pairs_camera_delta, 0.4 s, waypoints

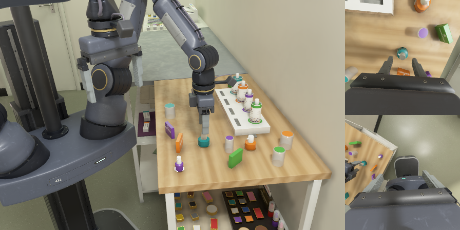R -126 -60 655, 5 88 48, -76 34 -55, 110. L 102 34 949, 6 88 48, 6 47 -88, 54. Base. Camera 564, -5 -88 -48

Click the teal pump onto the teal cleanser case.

R: position x=+0 y=+0 z=+0 rotation rx=+0.0 ry=+0.0 rz=-0.1 | L: position x=+1 y=+33 z=+19 rotation rx=-0.1 ry=+0.0 rz=+0.2 | base forward=+0 left=+0 turn_left=+0.0
